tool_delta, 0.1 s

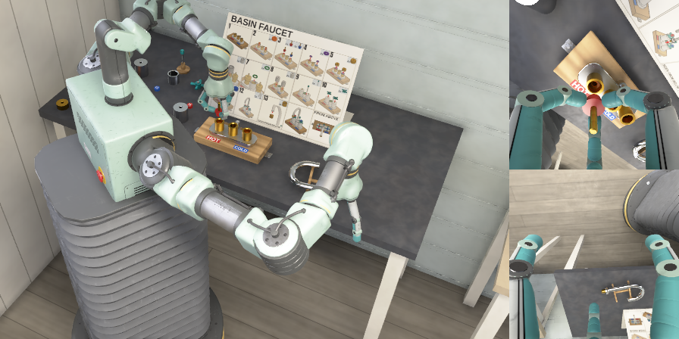R 235 1097 953, 0 100 0, -52 0 86, 142, tips 0 -82 147, 71 41 147, -71 41 147. L -72 1251 1508, 1 100 0, 62 0 79, 24, tips 0 19 132, 18 -9 132, -18 -9 132. Base. Camera 2205, 2 71 71, 100 -3 0

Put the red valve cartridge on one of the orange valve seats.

R500500500t500500500 L501501503500500500486t500497498i495503497m505503498 B500500500
